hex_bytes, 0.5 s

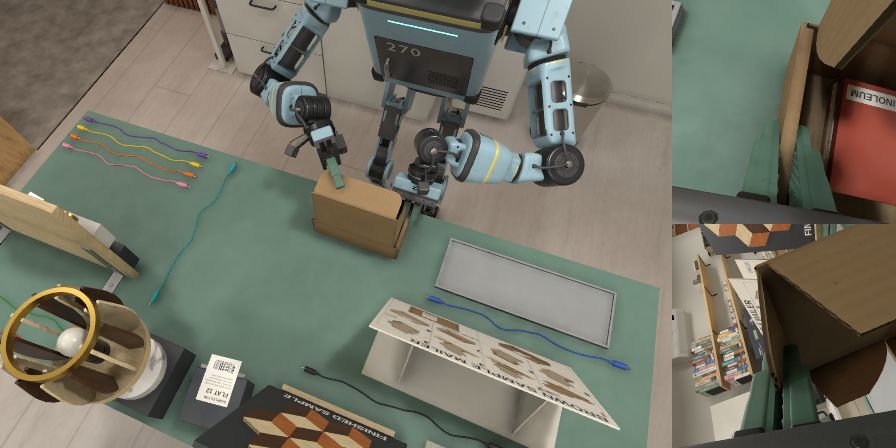R -41 848 551, 30 14 -94, 7 98 16, 2. L 121 1002 525, -24 79 -57, -92 0 39, 9. Base. Camera 1913, -5 88 47, 100 6 0

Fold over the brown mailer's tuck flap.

7EE8A07F8B3D80653AFB3800800800800800800FFB800800800
